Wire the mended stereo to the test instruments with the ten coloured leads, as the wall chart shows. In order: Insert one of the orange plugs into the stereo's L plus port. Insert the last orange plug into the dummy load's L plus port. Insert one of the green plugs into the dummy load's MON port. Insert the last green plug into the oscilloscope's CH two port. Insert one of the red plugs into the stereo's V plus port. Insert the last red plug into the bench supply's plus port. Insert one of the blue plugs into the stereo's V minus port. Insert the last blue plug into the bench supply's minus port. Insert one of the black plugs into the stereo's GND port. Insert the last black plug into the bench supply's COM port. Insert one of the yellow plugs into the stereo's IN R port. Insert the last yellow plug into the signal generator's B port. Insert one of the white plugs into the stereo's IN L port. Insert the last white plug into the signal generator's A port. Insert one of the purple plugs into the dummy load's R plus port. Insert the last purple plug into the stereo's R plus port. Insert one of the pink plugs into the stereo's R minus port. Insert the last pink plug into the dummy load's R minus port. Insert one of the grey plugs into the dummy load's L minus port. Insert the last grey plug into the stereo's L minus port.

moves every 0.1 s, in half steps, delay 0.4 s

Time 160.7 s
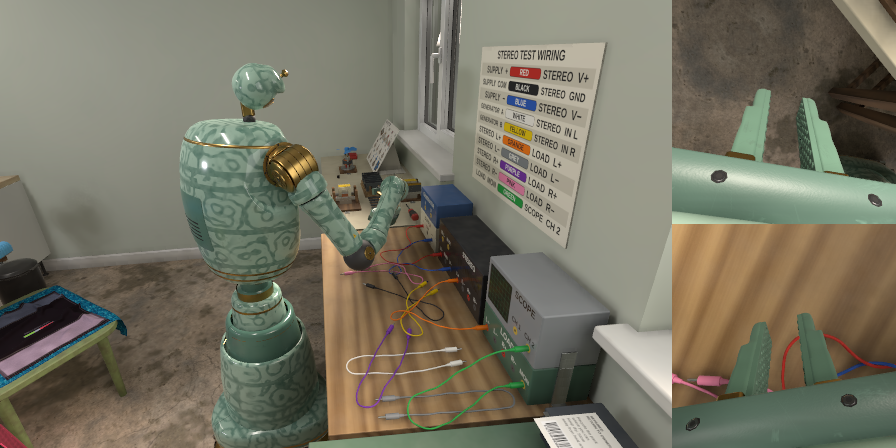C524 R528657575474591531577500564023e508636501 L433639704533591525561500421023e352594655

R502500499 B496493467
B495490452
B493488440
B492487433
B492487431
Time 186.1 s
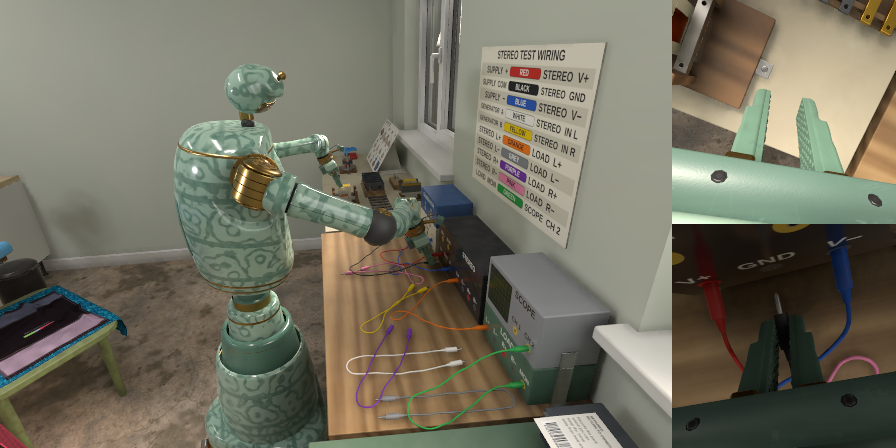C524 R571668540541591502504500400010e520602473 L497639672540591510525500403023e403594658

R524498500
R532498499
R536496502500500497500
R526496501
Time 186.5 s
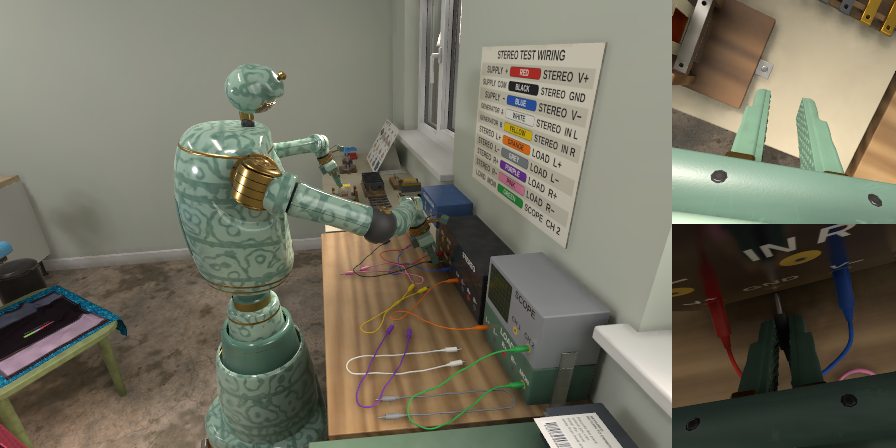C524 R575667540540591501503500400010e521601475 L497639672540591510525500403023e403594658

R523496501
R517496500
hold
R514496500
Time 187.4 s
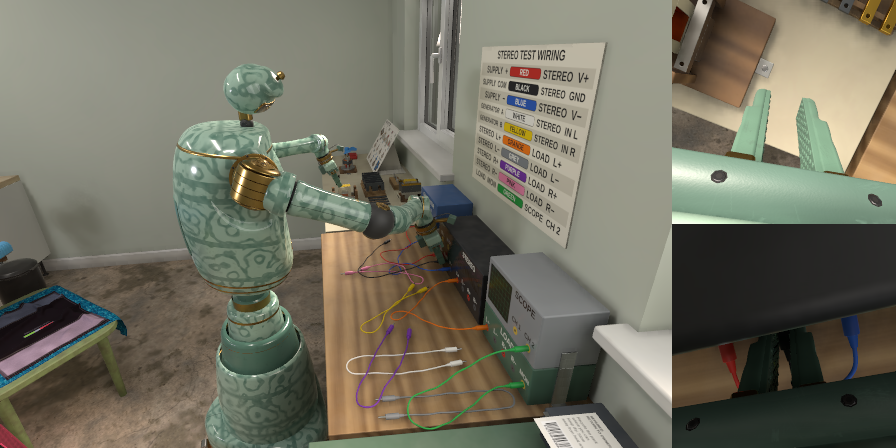C524 R579668540539592501504500400010e520601479 L497639672540591510525500403023e403594658

R497498500
hold
hold
hold
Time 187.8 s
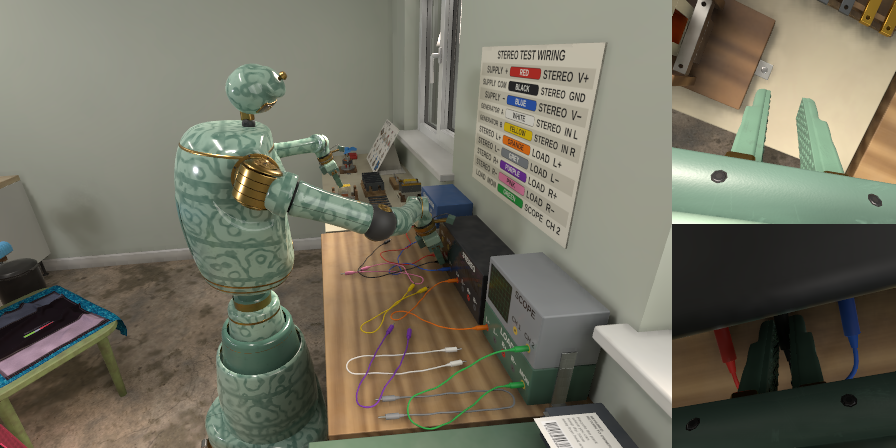C524 R579668540541591501504500400010e521601478 L498639672540591510525500403023e404594658

R499498498
hold
hold
hold
R499498498500500500512 L500500497
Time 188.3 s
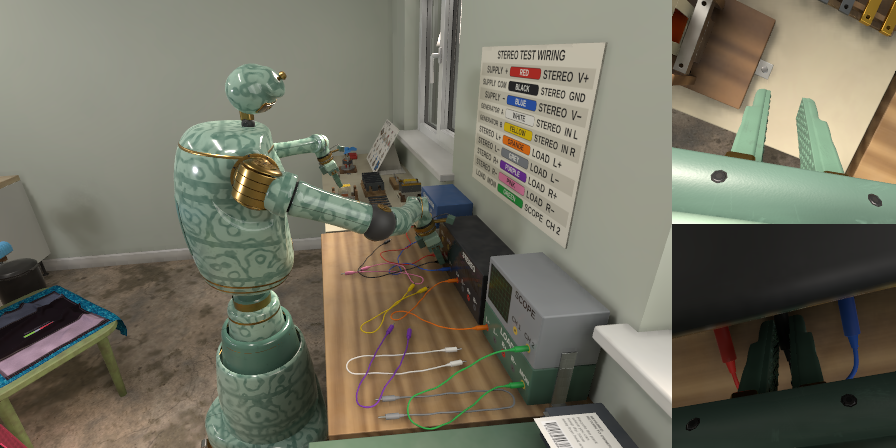C524 R579668540541591501504500400010e520601478 L497639672540591510525500403023e403594658

L507502483500496500500
L519508464500492500500
L532514442500488500500e531512502
R497498500 L542520425502484499500e547538493
R486484500 L545522416502482499500e559558482
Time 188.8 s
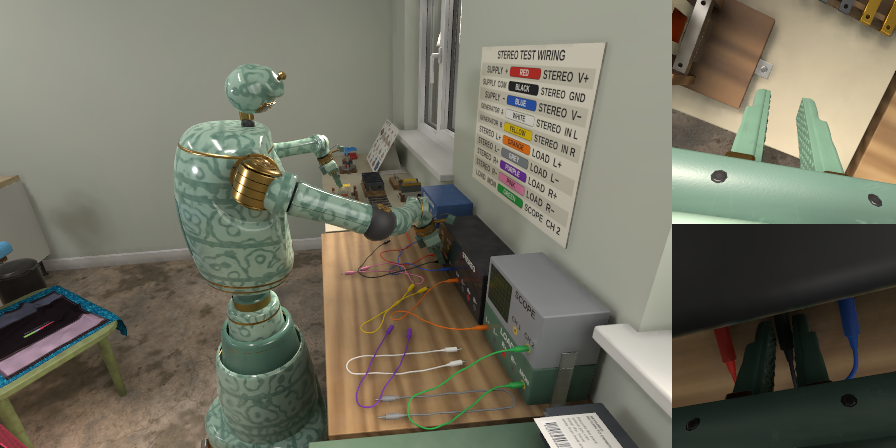C524 R579668540541591501504500400023e520601478 L498639671540591510525500403023e404594658

R473468500 L548522412500482500500e567568474
R460458499 L548524412500482500500
R449454497 L549524411499484498500
R432452497 L549522411500484497500
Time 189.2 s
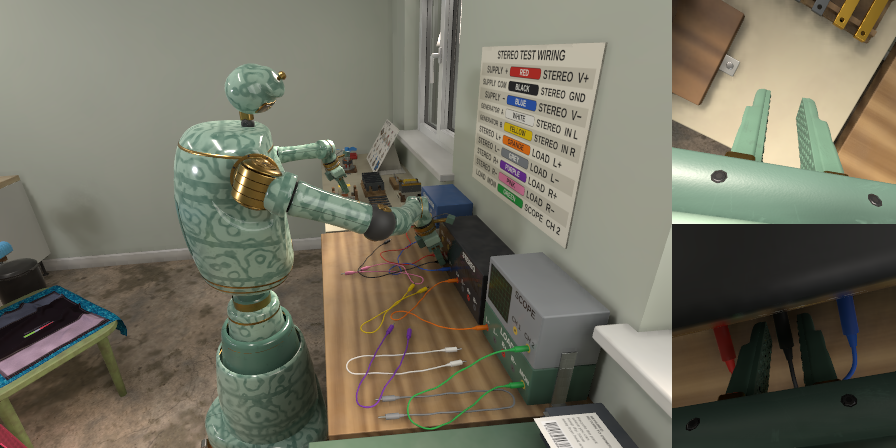C524 R579667540541591501504500400022e520601478 L505643658538591514535500406023e410597658

R418452495 L548522412502482499500
R412454494 L546522413500482500500
R418456495 L548524412500482500500
R436466497 L548524412500482500500
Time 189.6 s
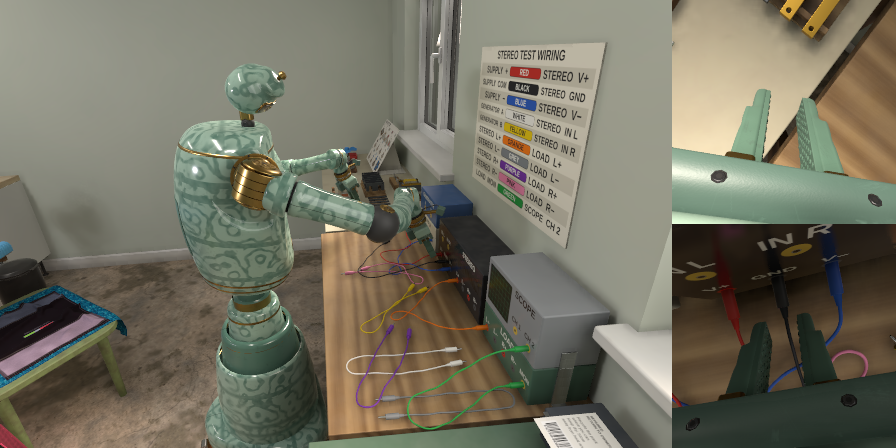C524 R569658539541591502504500400022e522599471 L516648639536591519546500411023e426611651

R457478499 L546524410499482498500
R479490498 L545524411499482498500
R493496500 L544524414502484499500
L540528422502486499500
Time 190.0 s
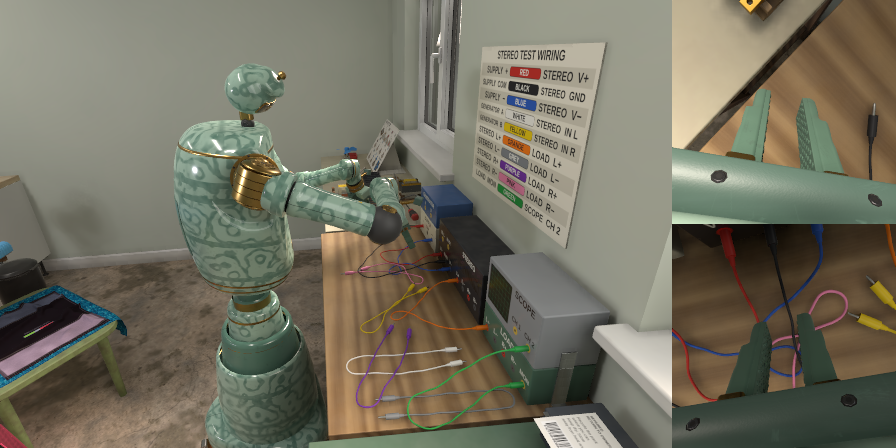C524 R552648538542591502504501400022e523597465 L526653619533591524558501419023e443622639

L532536435499488498500
L519538462499492498500
L508536484
L502522496
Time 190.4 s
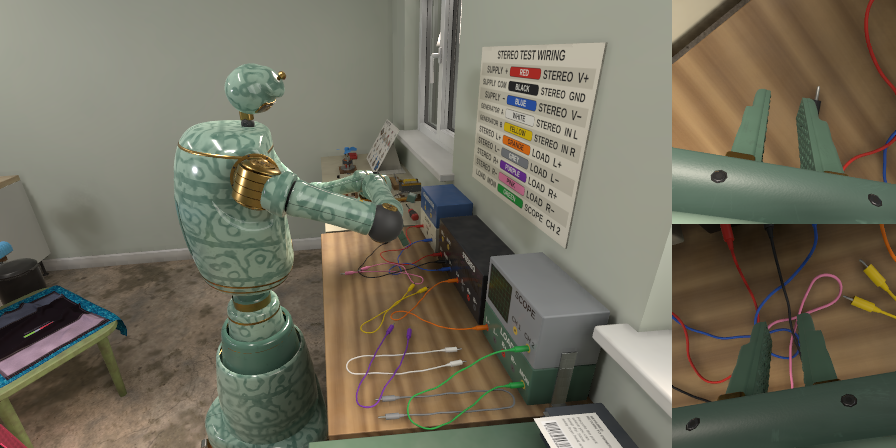C524 R548647538541591502504500400022e523596464 L536659601529591528568501427023e457627622

hold
hold
L498500501
L498504501
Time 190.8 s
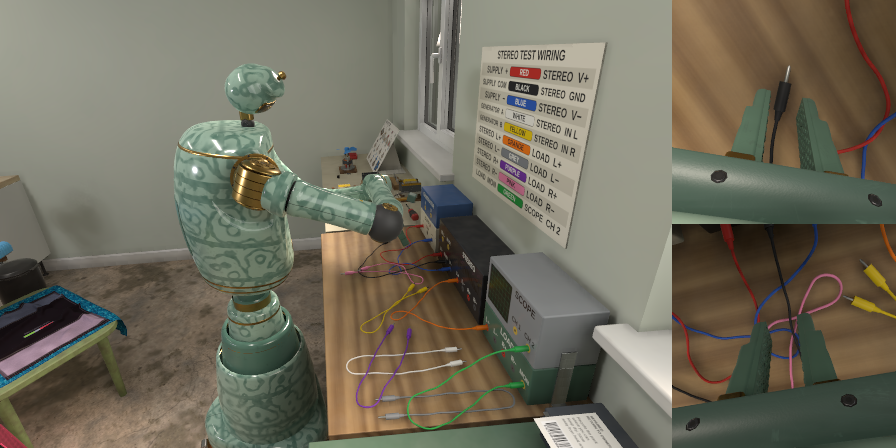C524 R548647538541591502504500400022e523596465 L540666593528591530572500431023e462629613

L501516504
L505530507500502500500
L505534507
L501530502
L499518498
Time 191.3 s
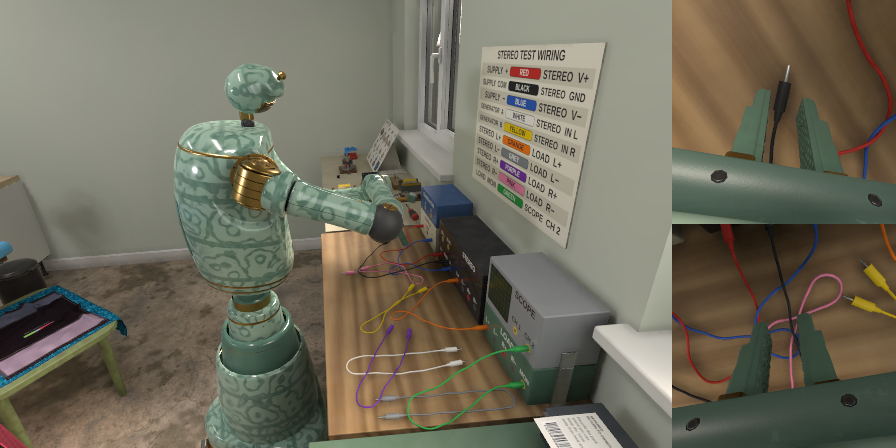C524 R548647538541591502504500400022e523596465 L540667593529591529572500430023e462629613

hold
hold
L500498500500500500477
hold
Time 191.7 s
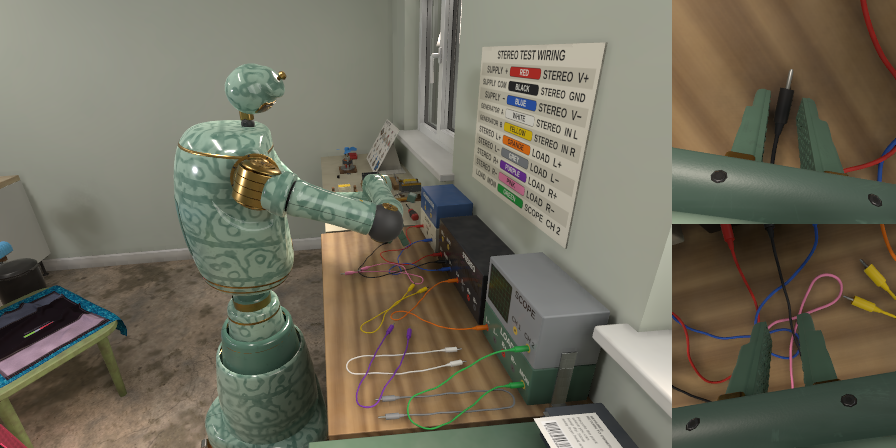C524 R548647538541591502504500400022e523596465 L541674595529591529571500430023e461629614

hold
hold
hold
hold
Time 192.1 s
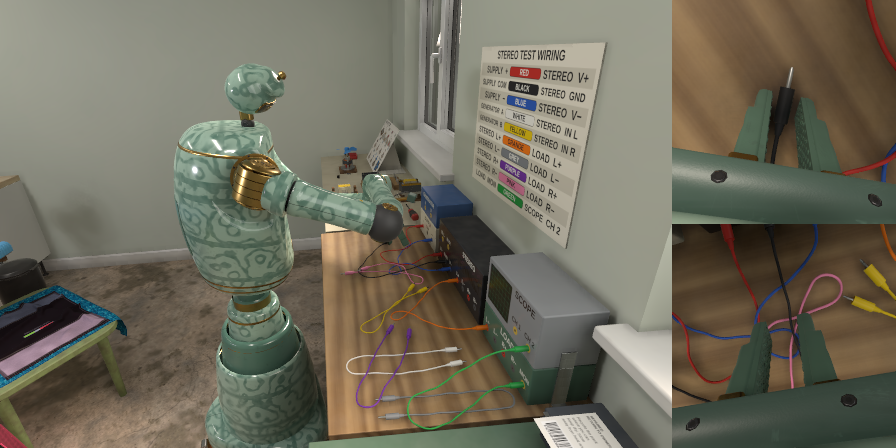C524 R548647538541591502504500400022e523596465 L541674594529591529571500430011e461629613

L498482497500508500500
L499462496500514500500
L504446495500522500500
L513438493498528501500e512480523
L534452496498532501500
L556476496500534500500
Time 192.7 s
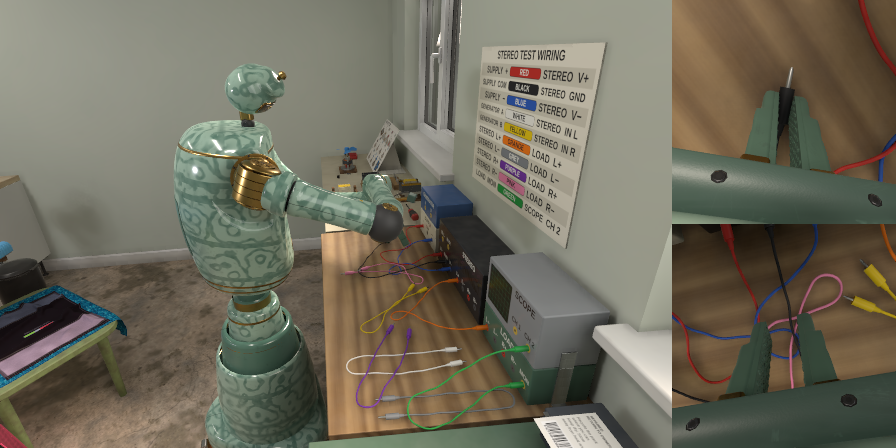C524 R548647538541591502504500400022e523596465 L541672594530591528568500427010e461629614

L571492496500534500500
L576500497500536500500
L569506497499536498500
L559512500499534498500
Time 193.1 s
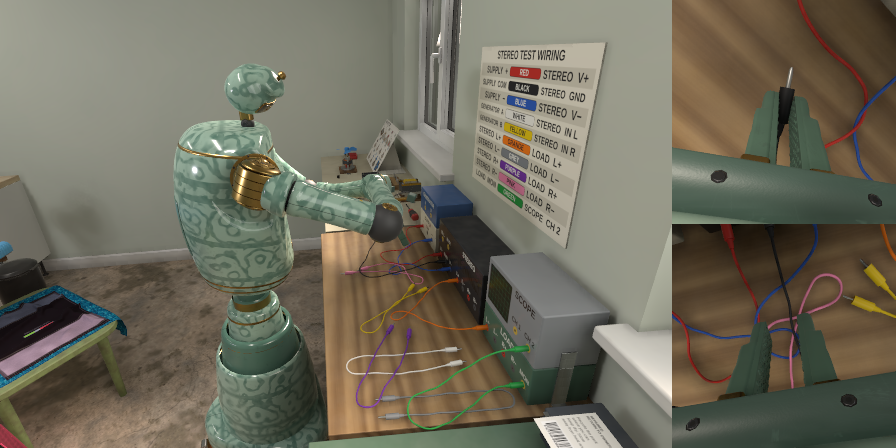C524 R548646538541591502504500400022e523596465 L546661593535591521551500414010e464625618

L546520499499532498500
L533524498499530498500
L520520498500524500500
L510514497500516500500
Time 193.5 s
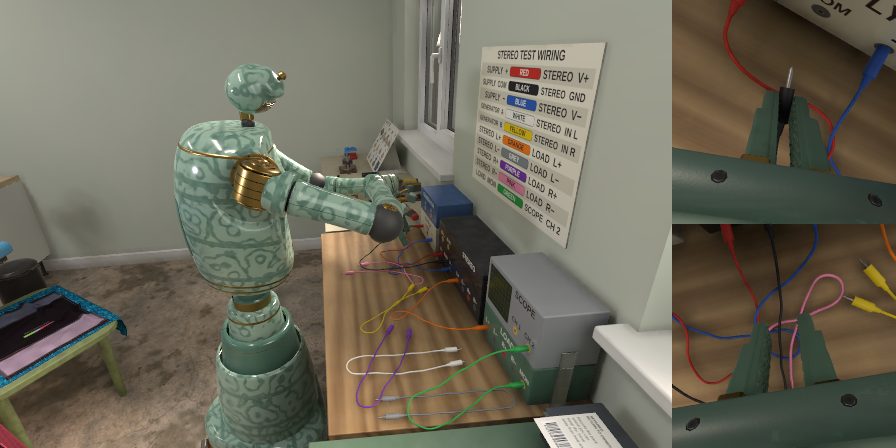C524 R548647538541591502504500400022e523596465 L561662592539591511527500404010e473618616

L504506499500508500500
L500502500
hold
hold
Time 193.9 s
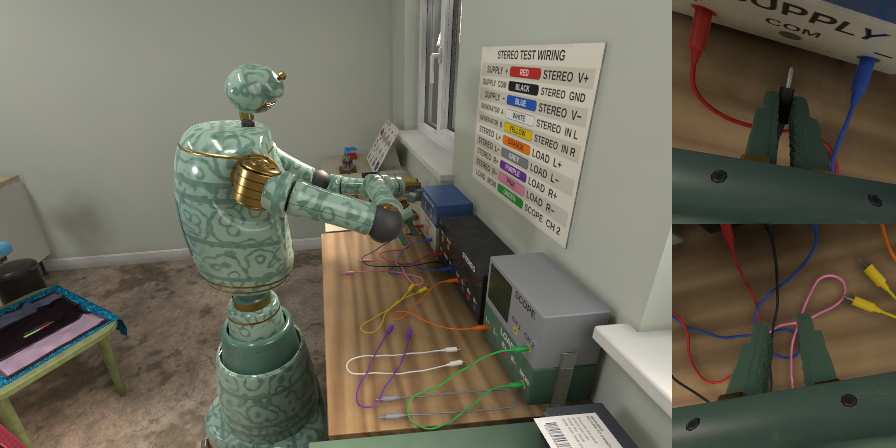C524 R548647538541591502504500400022e523596465 L568667592541591503507500400010e477615614

hold
L509498509499502498500
L519498516
L522496514
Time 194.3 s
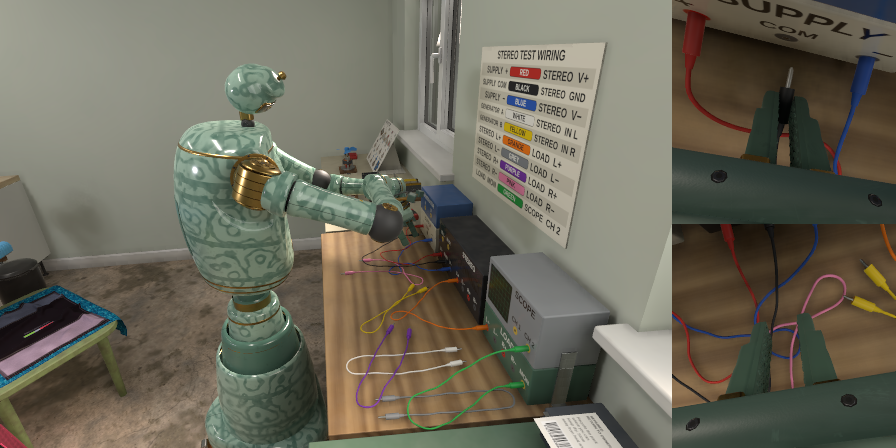C524 R548647538541591502504500400022e523596465 L569667592541591503506500400010e477615614

L519498506
L520498500
L524498500
L533498501
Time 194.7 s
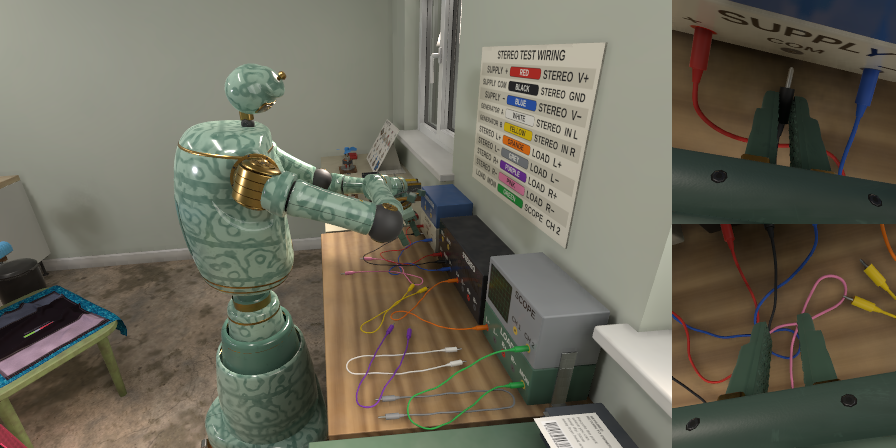C524 R548647538541591502504500400022e523596465 L571667594541591502505500400010e478614613

L533500501
L524498500
hold
R503502500500500503500
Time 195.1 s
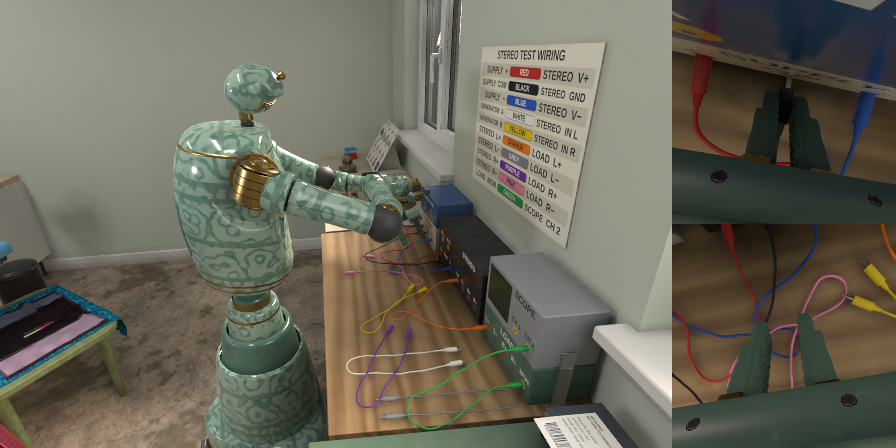C524 R548646538541591502504500400022e523596465 L576667595541591502505500400010e482611610

hold
hold
L504498499
L497498500
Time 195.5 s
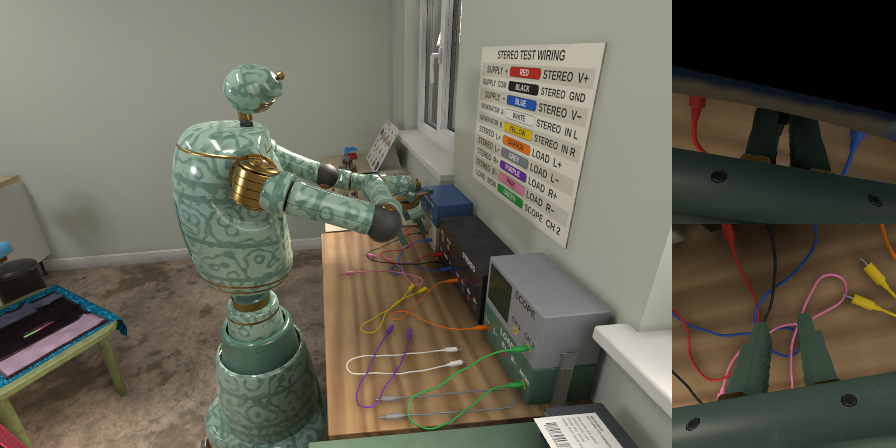C524 R547646538541591502504500400022e523596465 L578667595540592502505500400010e485607606

L496498498499500496500
hold
hold
hold
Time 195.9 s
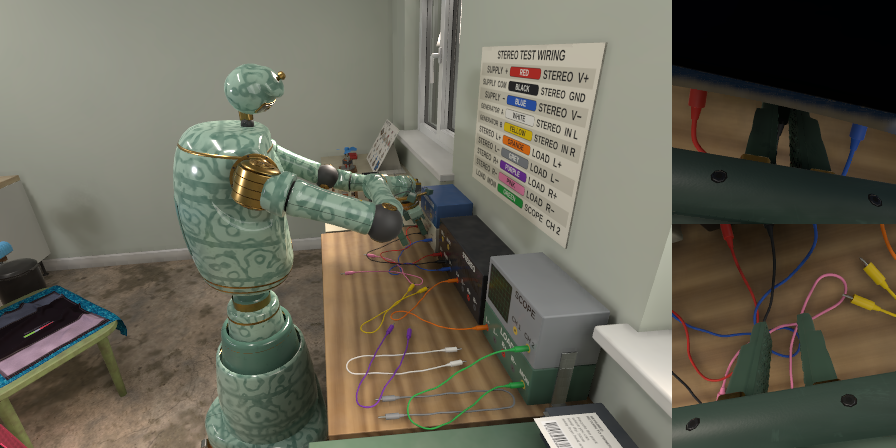C524 R548647538540591501504500400022e523596465 L578667595541591502505500400010e485608607

hold
R497498500e490526503 L496498498
Re475558506
R497500500e464576508
R497500500e459578515
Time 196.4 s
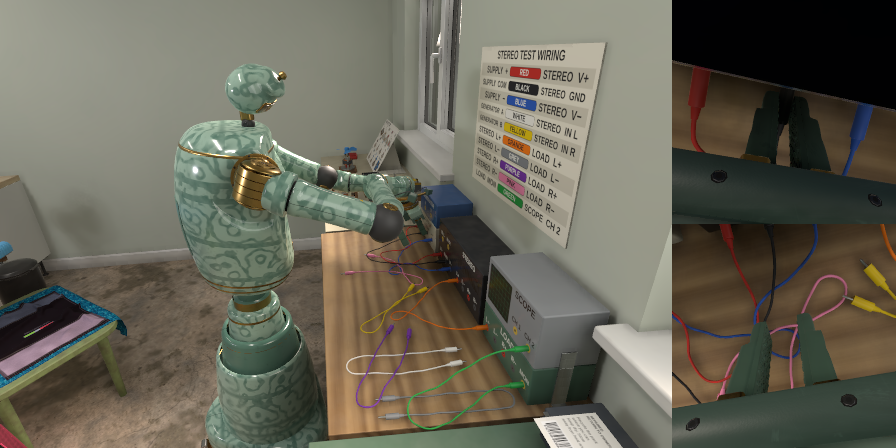C524 R548647538540591501504500400022e523596465 L578667595542591502505500400010e483609608

Re454574521
R498498501e448570527
Re444568535
Re440562540
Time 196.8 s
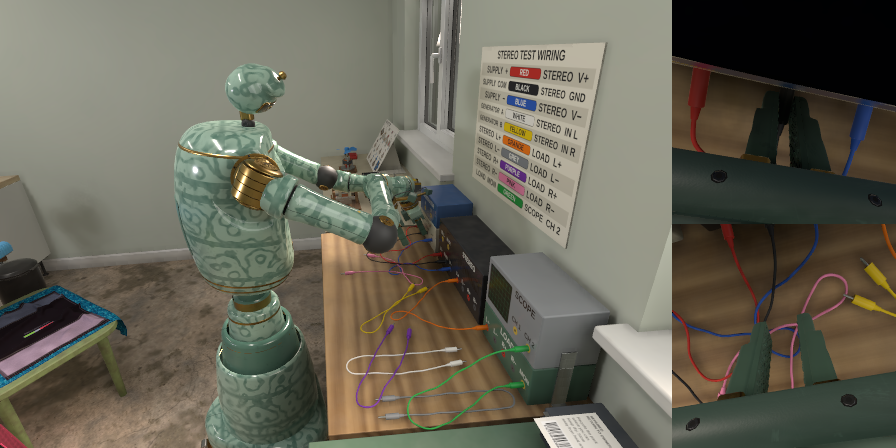C524 R548647538540592502504500400022e519606466 L578667595542591502505500400010e483609608

Re441552542
hold
Re487512509
hold
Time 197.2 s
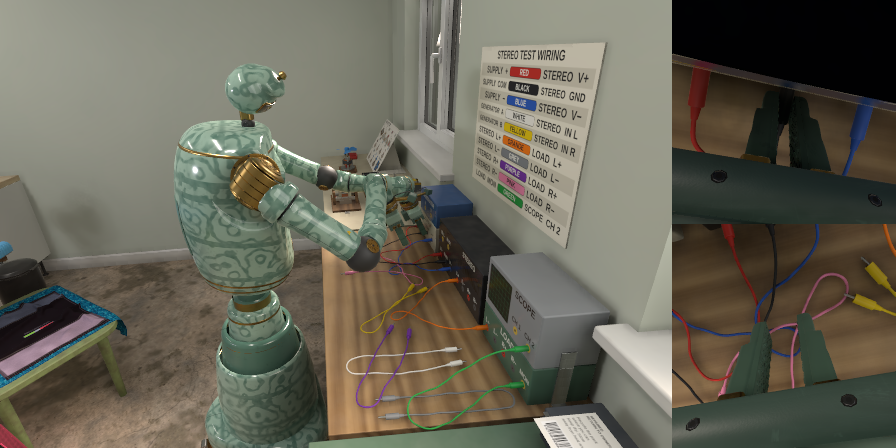C524 R548647538540592502503500400022e505624474 L578667595542591502505500400010e483609608

hold
hold
L497498500500500500500
R497498500
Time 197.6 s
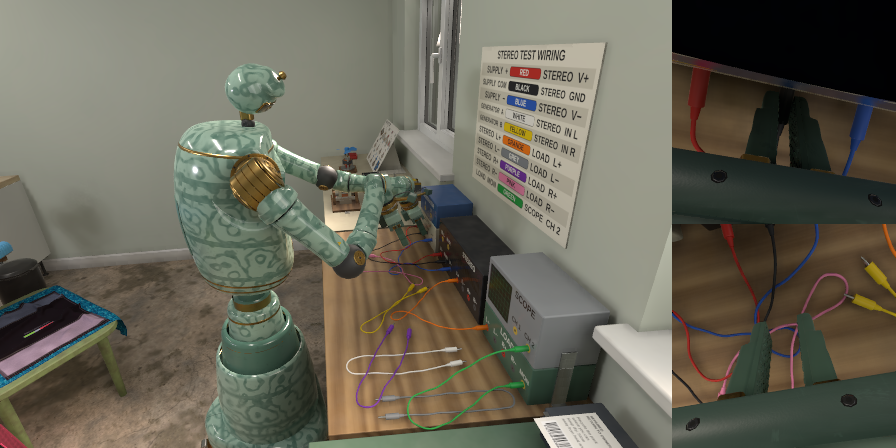C524 R548647538540592501503500400022e500628477 L578667595542591502505500400010e483610608

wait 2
R499504491500492500500 L497498500500500500512
R499510481500482500500
R502516469500474500500
R502520462502468499500 L497496500
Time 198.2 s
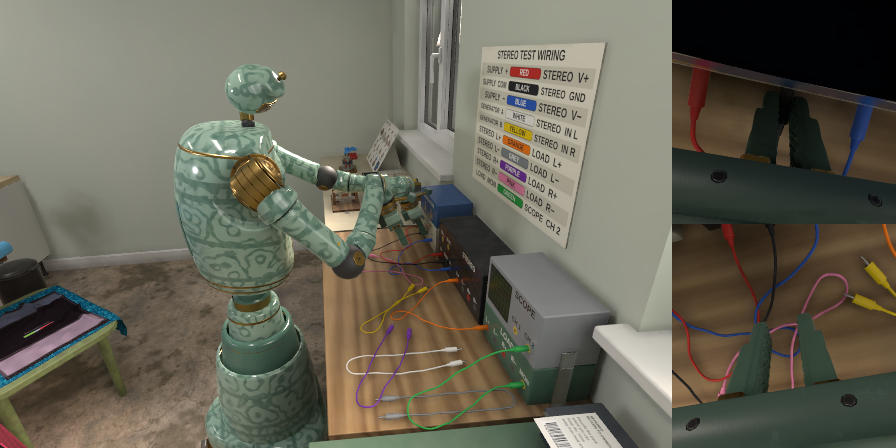C524 R548647538540592501503500400022e500628477 L578667595542591502505500400010e483609608

R501522457502464499500 L486482498
R501524457500462500500 L473466497
R501522457500462500500 L460458499
R501524457500462500500 L450456499
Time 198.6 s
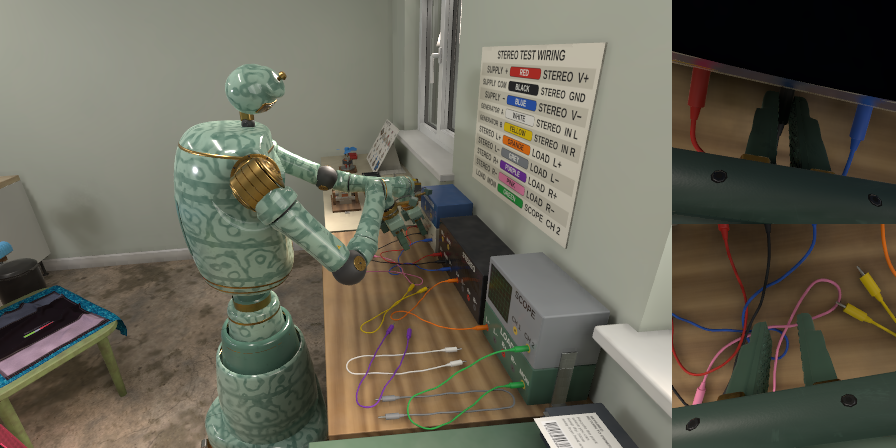C524 R549649533540591507518500402022e501628470 L578667595542591502505500400010e483609608

R502524454500462500500 L433452496
R500524456501462502500 L419450494
R500524463501462502500 L415452495500500503500
R501526470500462500500 L419456497
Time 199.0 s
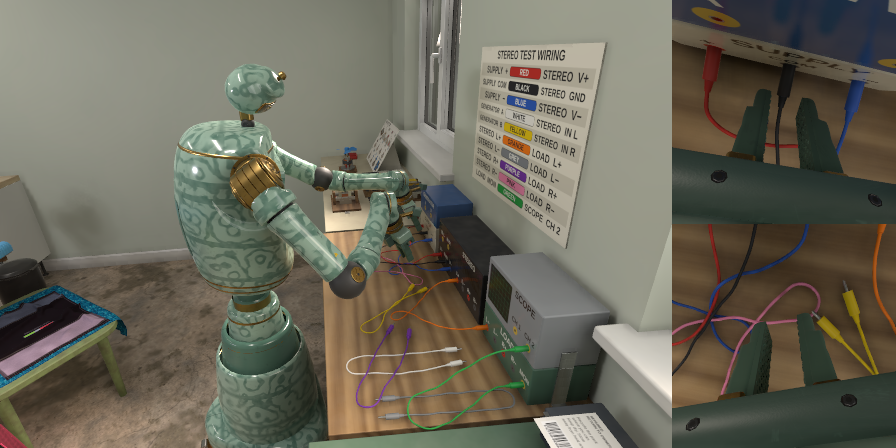C524 R549655523536591519548500412022e499627450 L570659594542591502505500400022e477613616

R499530481500464500500 L437466498
R497532490502466499500 L459478497
R496526498502472499500 L479490498
R497518500499480498500
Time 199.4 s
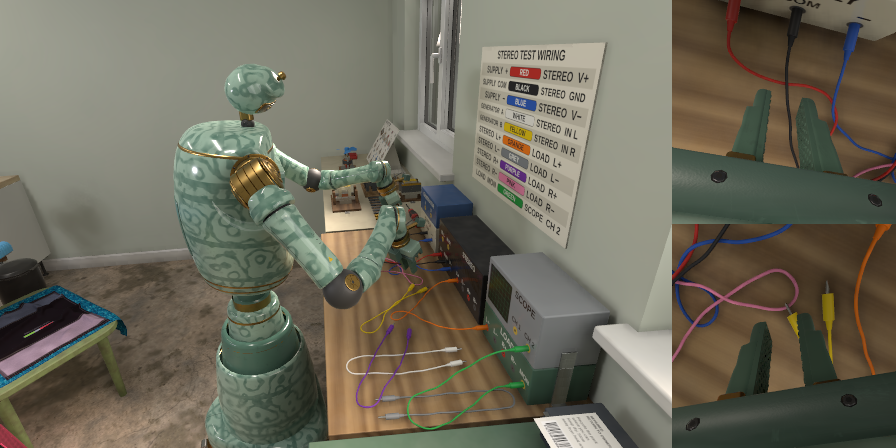C524 R549660516529591528568500427022e496625441 L554650593542591502505500400022e469616624

hold
R500502500500498500500
hold
hold
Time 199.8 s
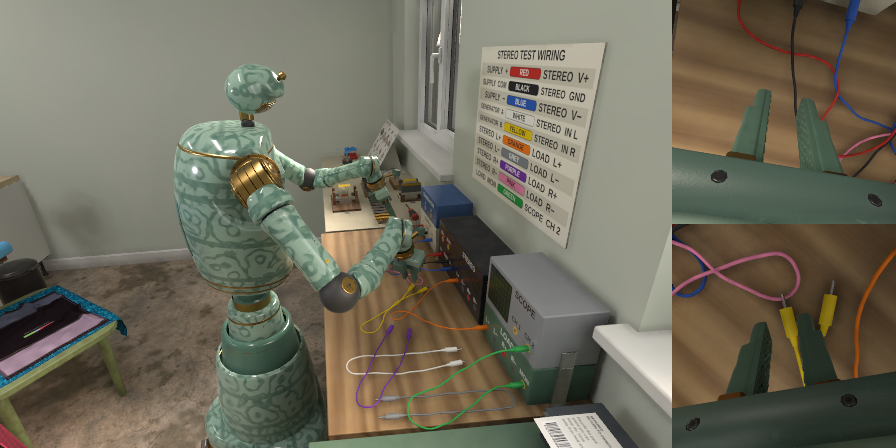C524 R549666514523591534583500444022e494624436 L546646593541591502505500400022e464617629

R501514502
R504530502500498500500
R504536502
R500530500
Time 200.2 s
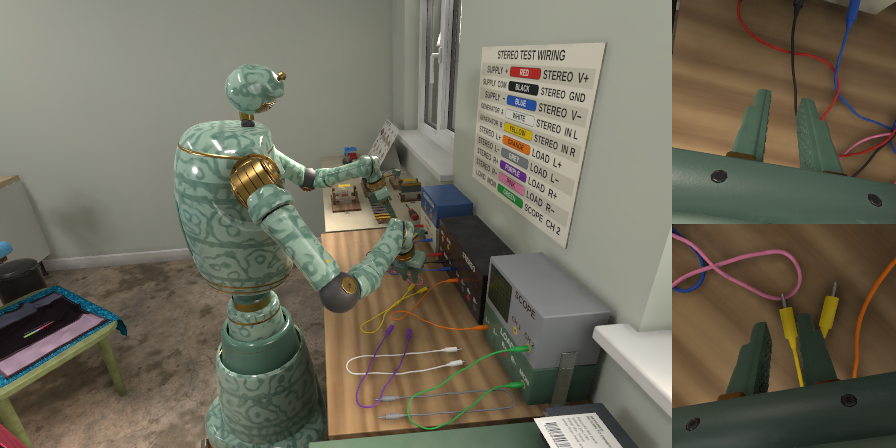C524 R549667514522591534584500446022e494624436 L546646593541591502505500400022e465616629

R499518498
hold
hold
R500498500500500500477
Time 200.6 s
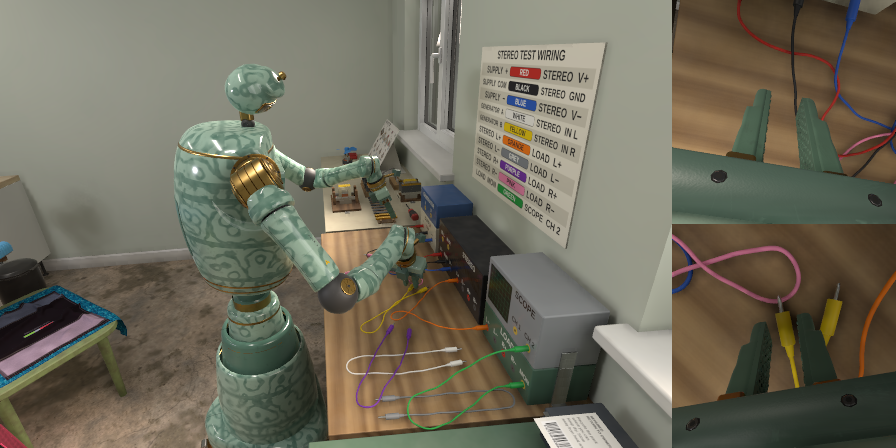C524 R550673515521591535585500447022e493626438 L546646593541591502505500400022e465616629

hold
hold
hold
hold
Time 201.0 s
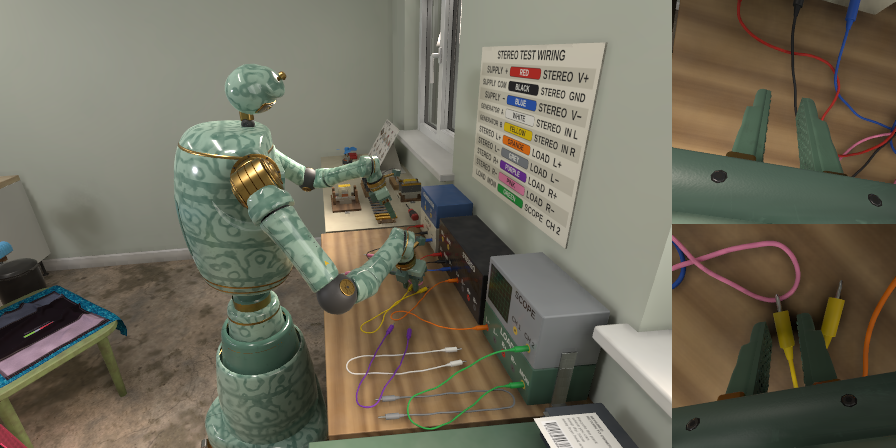C524 R550675514522591535585500447022e493626438 L546646593541591502505500400022e465616629

hold
R499480498500508500500
R498458497500516500500
R502438499500526500500
R507430507500532500500
R519440526498536501500
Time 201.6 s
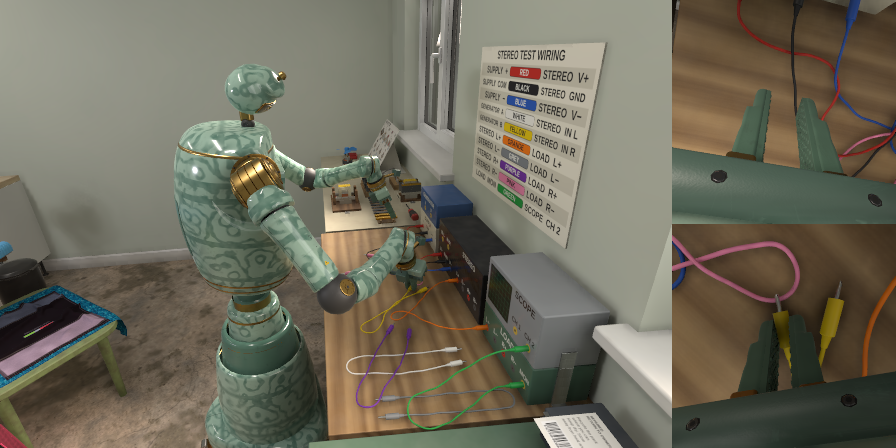C524 R550675514522591534584500446010e493626438 L546646593541591502505500400022e465616629

R530458545498538501500
R537470555500538500500
R536472558500536500500
R535472556499536498500
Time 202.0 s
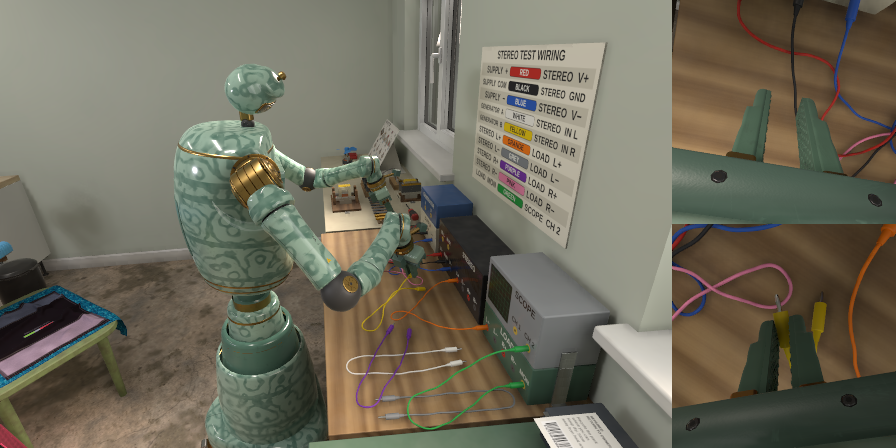C524 R551661515529591529572500430010e495624438 L546646593541591502505500400022e465616629

R536474553499538498500
R537478548500538500500
R535482539500538500500
R532490524500536497500
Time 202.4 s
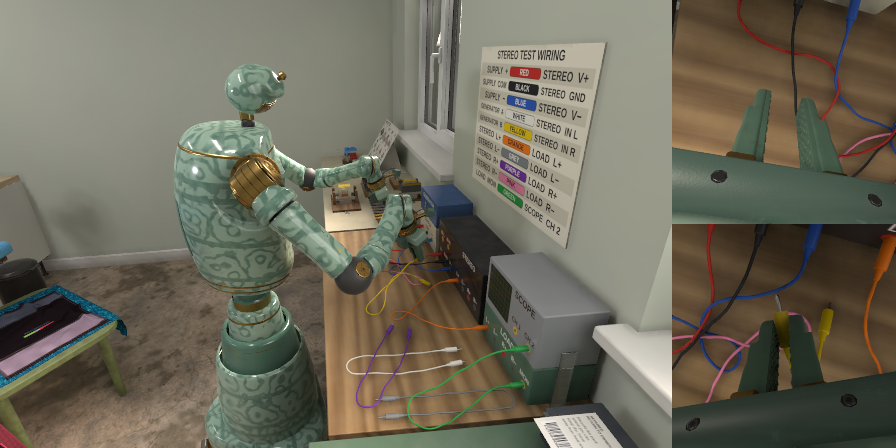C524 R559655527535592520550500413010e503624453 L546646593541591502505500400022e465616629

R527498510500534497500
R520502500500526500500
R513502498500518500500
R506502498
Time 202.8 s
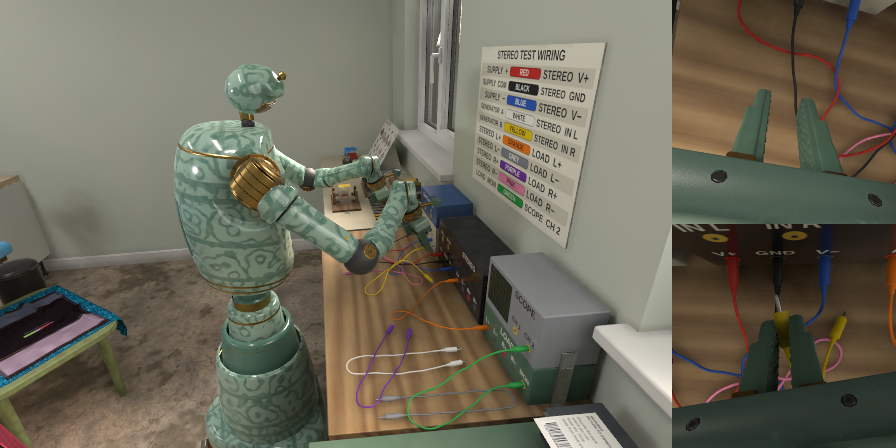C524 R567651536539592509523500403010e508621470 L547646593541591502505500400022e465616629

R500500500
R498498501500500500500
R500498500
hold
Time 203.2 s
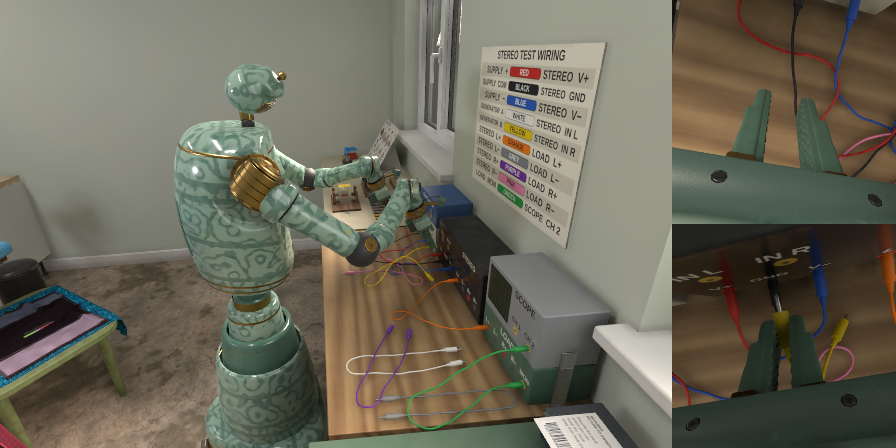C524 R571651537540591502505500400010e509619477 L547646593541591502505500400022e465616629

hold
R512498489
R522498482
R524498485
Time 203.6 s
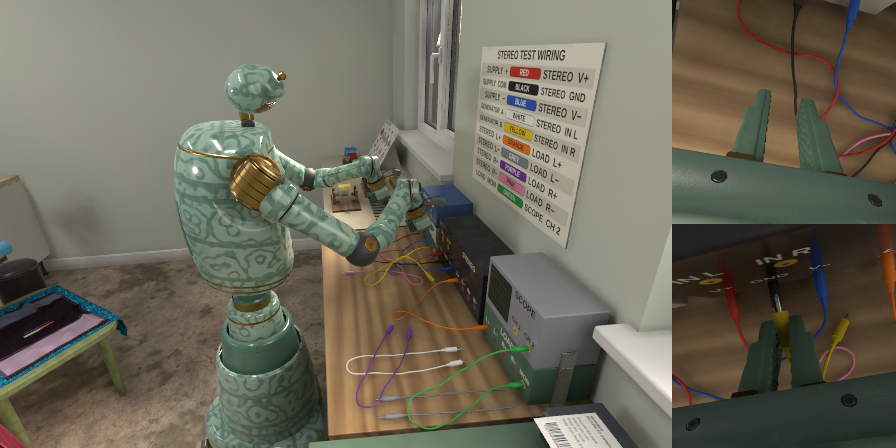C524 R571651537540591502505500400010e509619477 L546646593541591502505499400022e465616629

R520500493
R519498499502502499500
R521498502
R528498502500500500500
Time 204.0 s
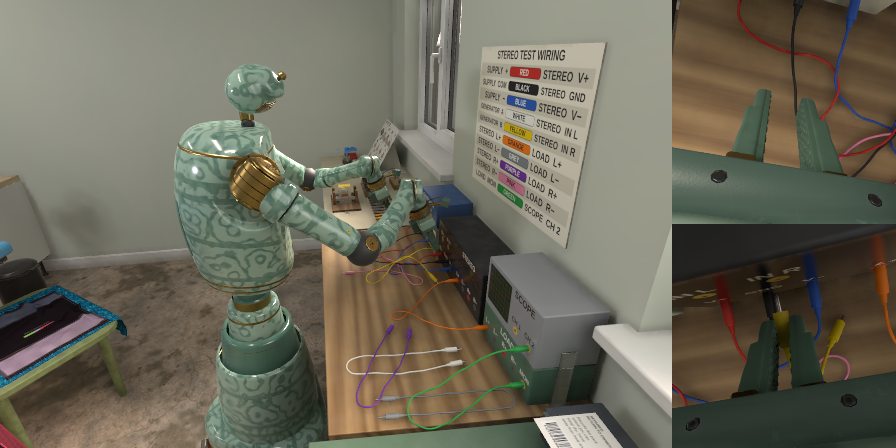C524 R574651534540592502505500400010e510618476 L546646593541591502505500400022e465616629

R530498501
R524498500
hold
hold
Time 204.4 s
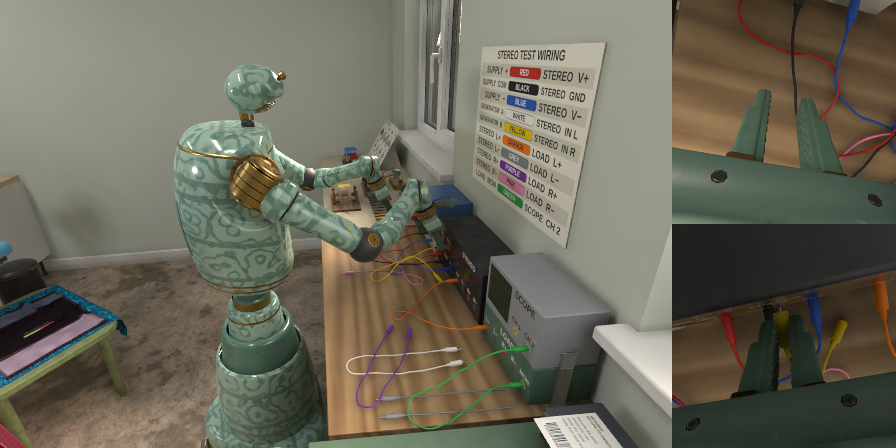C524 R578651534540592502505500400010e512616477 L546646593541591502505500400022e465616629

hold
R507498500
R497498500
R494498499
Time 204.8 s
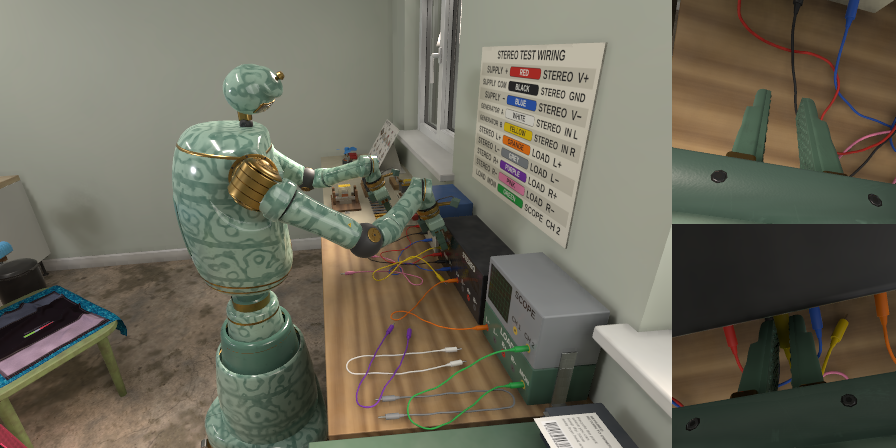C524 R579651534538592502505500400010e513614479 L546645593541591502505500400022e464616629

hold
hold
hold
R490498500
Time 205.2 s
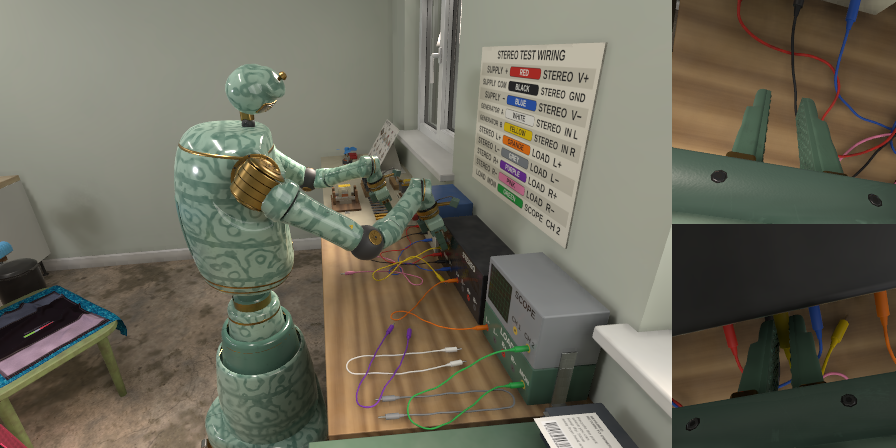C524 R579651534540592502505500400010e512615478 L547646593541591502505499400022e465616629

R483498500
R477498499
R472498498
R467498499
